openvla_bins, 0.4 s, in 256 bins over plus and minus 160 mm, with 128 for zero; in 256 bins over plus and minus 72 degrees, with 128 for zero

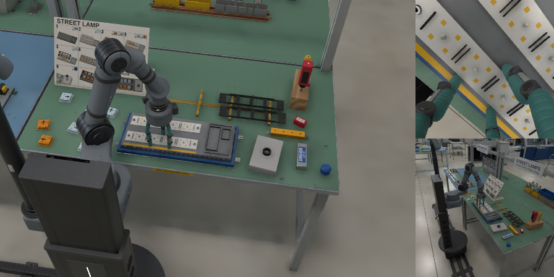R -186 8 1828, -4 64 77, 15 -76 64, 70. Base. Camera 1453, 3 -65 -76

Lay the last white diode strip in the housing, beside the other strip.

128 128 128 128 128 128 167 128 128 128
